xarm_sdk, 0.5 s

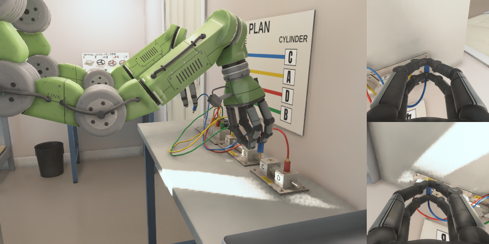R 596 -246 111, 27 -14 -95, -29 93 -22, 0, tips 18 -4 145, 18 5 146, -18 10 147, -18 -7 146. L 601 254 111, 27 15 -95, 28 93 23, 0, tips 18 3 145, 18 -6 146, -18 -11 147, -18 6 146. Base. Camera 253 -830 321, 27 93 -24, 96 -28 -1
right.set_servo_cartesian([595.7, -245.9, 111.0, -167.1, 12.3, -160.0])
right.set_gripper_position(0)
right.move_thumb(18.4, -3.7, 145.4)
right.move_index(18.4, 5.2, 146.0)
right.move_middle(-18.4, 9.6, 146.8)
right.move_ring(-18.4, -7.3, 146.4)
left.set_servo_cartesian([601.1, 254.0, 111.3, 166.7, 11.9, 160.3])
left.set_gripper_position(0)
left.move_thumb(18.4, 2.9, 145.4)
left.move_index(18.4, -5.9, 146.1)
left.move_middle(-18.4, -10.9, 146.7)
left.move_ring(-18.4, 6.0, 146.4)
base.move(0.0, 0.0, 0.0)

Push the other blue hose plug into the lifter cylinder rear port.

right.set_servo_cartesian([639.5, -213.4, 93.9, -179.6, 30.0, -179.7])
right.move_thumb(18.4, 26.8, 123.3)
right.move_index(18.4, -38.2, 109.5)
right.move_middle(-18.4, -35.9, 110.0)
right.move_ring(-18.4, 36.7, 109.4)
left.set_servo_cartesian([644.3, 227.8, 93.8, 179.9, 29.5, 180.0])
left.set_gripper_position(2)
left.move_thumb(18.4, -27.7, 123.2)
left.move_index(18.4, 38.1, 109.4)
left.move_middle(-18.4, 34.7, 110.8)
left.move_ring(-18.4, -37.9, 109.4)
base.move(0.0, 0.2, 0.0)
